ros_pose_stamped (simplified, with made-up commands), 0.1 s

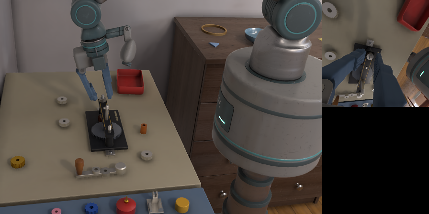R 508 -4 73, -23 -3 -97, -97 -12 23, 27. Base. Camera 523 991 652, -15 -84 -52, -99 11 10
pose: {position: {x: 0.5082, y: -0.0040, z: 0.0731}, orientation: {x: 0.744, y: -0.658, z: -0.077, w: 0.085}}
gripper: {position: 0.0268}
base: {forward: 0.0000, left: 0.0000, turn_left: 0.000}

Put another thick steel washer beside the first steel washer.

pose: {position: {x: 0.5079, y: -0.0036, z: 0.0616}, orientation: {x: 0.743, y: -0.660, z: -0.074, w: 0.084}}
